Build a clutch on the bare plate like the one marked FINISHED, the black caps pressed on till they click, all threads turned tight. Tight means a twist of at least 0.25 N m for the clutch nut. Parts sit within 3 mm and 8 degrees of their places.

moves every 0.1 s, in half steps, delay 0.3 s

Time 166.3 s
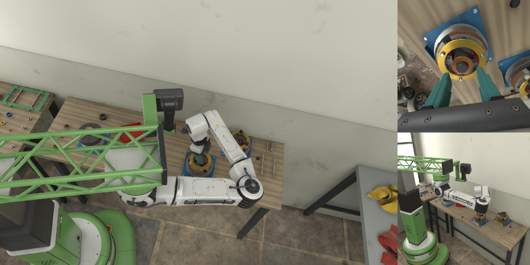C556 R536798412522597490544500590050e568741348

hold
R487490506500496500500e502482516
R469480516500492500500e505454537
R439480532502484502500e500434571
R413488544502476502500e488450601
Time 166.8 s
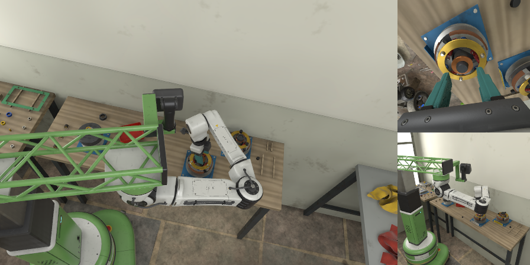C556 R535798412523597490543500590050e568740349

R395496554499470504500e477456622
R391500555499470504500e466474625
R391504555501470504500e457500617
R391506555501470504500
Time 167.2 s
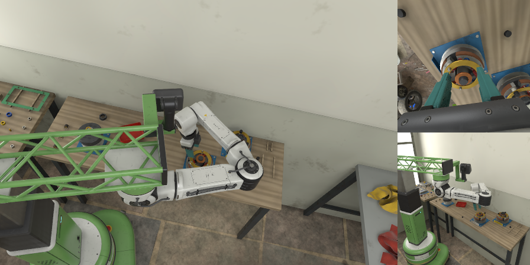C556 R516795423523597494526500597050e566729369

R391508557499470504500
R389508557499470504500
R389508555501470504500
R391510555501470504500
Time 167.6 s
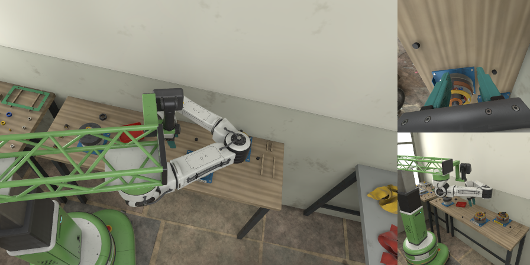C556 R496796433521598498507500600050e555729393

R391510555499470504500
R391512555499468504500
R391512555501468504500e414520567
R391514555501470504500e411532558
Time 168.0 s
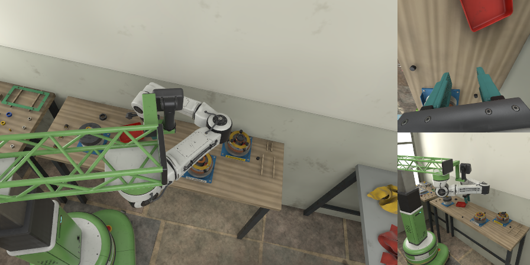C556 R473799445519598502485501599050e539732413

R391516555499470504500e406528553
R391516555499470504500e402514549
R393516556500470502500e401510543
R393518554500470502500
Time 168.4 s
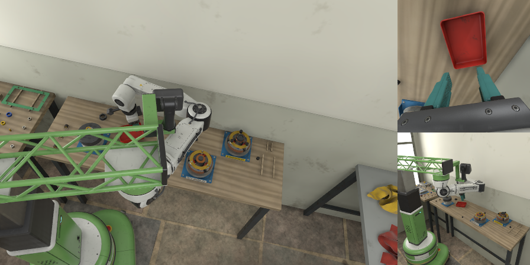C556 R450802456515599505464500593050e520736427

R392520553499470504500
R393522554499470504500
R400524551499472504500
R413526546500476502500
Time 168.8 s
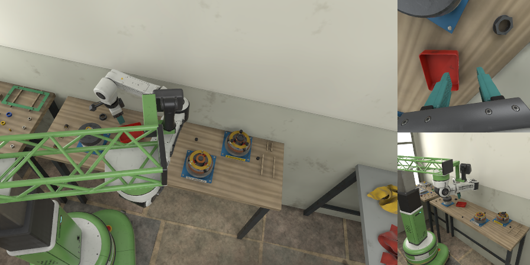C556 R428805467512599507444501583050e498738435

R436526535500482502500
R460522523502488502500
R484514510
hold
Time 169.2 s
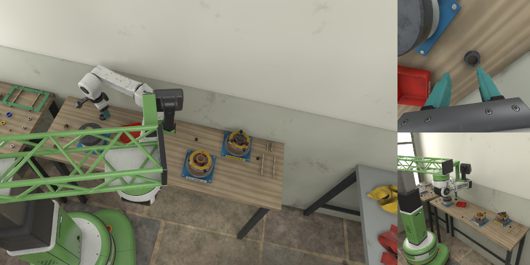C556 R409811476510599507431501572050e478741437

hold
R500498502500500500500
hold
R500498500
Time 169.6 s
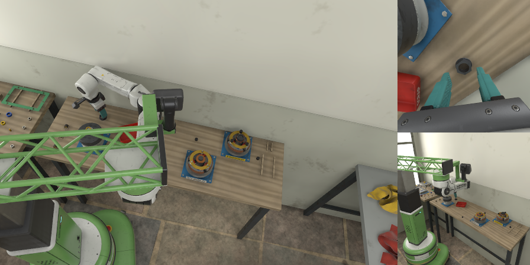C556 R407813478509599509429500570050e475742437

R502508500
R502524500500504500500
R502538500
R502542500500504500500
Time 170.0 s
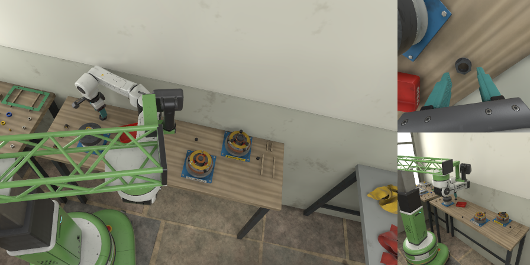C556 R407813478509599508429500570050e475742437

R502538502
R500526502
R500514500
hold
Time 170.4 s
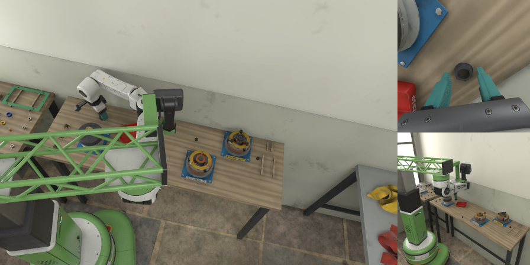C556 R407822478509599508431500572050e474746436

hold
hold
R500498500500500500471
hold
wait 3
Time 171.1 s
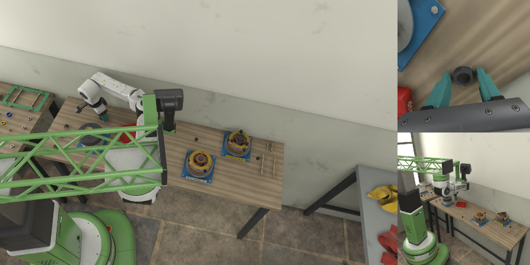C556 R407823478509599508431500572050e473747436

hold
hold
hold
R503490496
R509474493
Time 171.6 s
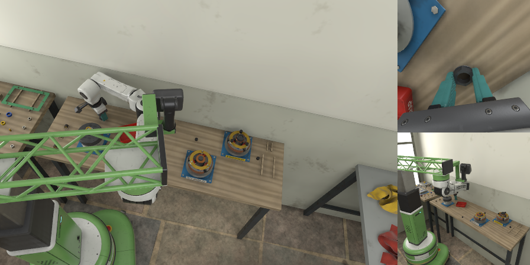C556 R407823478509599508431500572033e473747436

R532458484500498500500
R565454469500494500500
R591456454500492500500
R602462448498492500500e620486482
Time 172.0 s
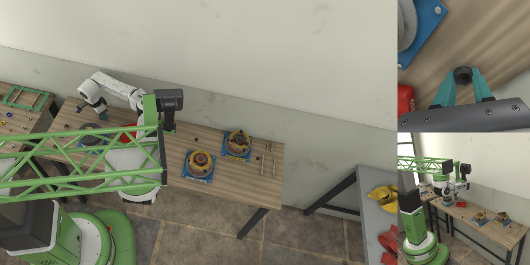C556 R409820477509599508431500572033e478744436

R607466444498492500500e617490474
R607470444498492500500
R609474443498492500500
R609476443498492500500
